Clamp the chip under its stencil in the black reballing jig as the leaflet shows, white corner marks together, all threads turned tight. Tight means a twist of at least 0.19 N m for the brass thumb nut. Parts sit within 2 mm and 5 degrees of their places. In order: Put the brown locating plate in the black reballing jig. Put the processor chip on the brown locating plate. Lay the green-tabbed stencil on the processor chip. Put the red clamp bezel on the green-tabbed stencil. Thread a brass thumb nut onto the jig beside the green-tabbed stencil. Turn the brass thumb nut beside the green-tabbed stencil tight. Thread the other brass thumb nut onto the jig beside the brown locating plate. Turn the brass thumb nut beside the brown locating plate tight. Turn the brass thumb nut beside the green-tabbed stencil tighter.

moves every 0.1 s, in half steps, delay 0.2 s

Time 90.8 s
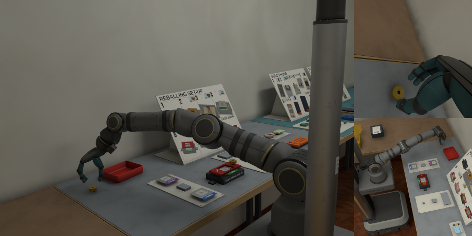C513 R424613513500600500400500506038t512514604i518565606m503565605e522566481

hold
hold
hold
hold
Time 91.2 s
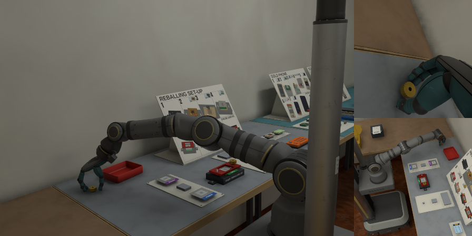C513 R424619513500600500400500506038t512514604i518565606m503565605e522567481

hold
R500498500
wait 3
Rt500503500i499497500m500498500
Rt500509500i499491500m500492500
Rt500512500i500487500m500489500
Rt500504500i500496499m500497500
Rt501505499i500496499m500499500
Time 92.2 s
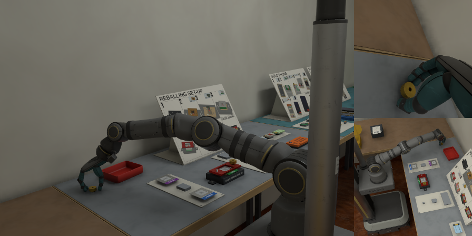C513 R424619513500600500400500506033t512517604i518562606m503562605e521567481

Rt501511497i500493498m500499499
Rt502517495i499489497m501495498
Rt501515496
R502494501t501515496i499488496m500495499
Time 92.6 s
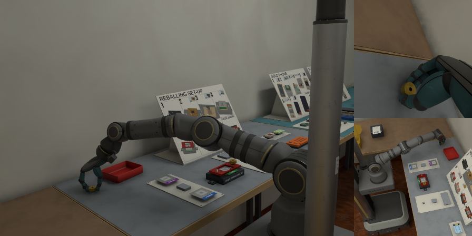C513 R424619513500600500400500506020t513524604i518556605m503557605e521567481

R502474501500494500500
R504448501500488500500
R518428502500472500500
R533416505500458500500
